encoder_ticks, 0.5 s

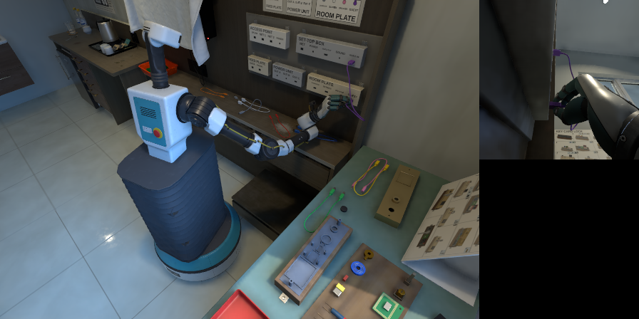R joints 32 43 56 -99 -79 130, 485 -674 998, 19 -97 17, -30 11 95, 3, tips 12 38 123, 21 56 126, 1 57 125, -10 43 57, -22 41 52. Torso joints 203. Base. Camera -637 -776 1643, 62 39 -68, 47 -88 -7
2407,2536,2683,927,1149,3531,3,12,38,123,21,56,126,1,57,125,-10,43,57,-22,41,52,203,0,0,2048

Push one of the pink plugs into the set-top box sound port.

2375,2518,2755,932,1129,3478,34,15,23,124,24,71,125,6,71,125,-10,41,64,-21,40,58,203,0,0,2048
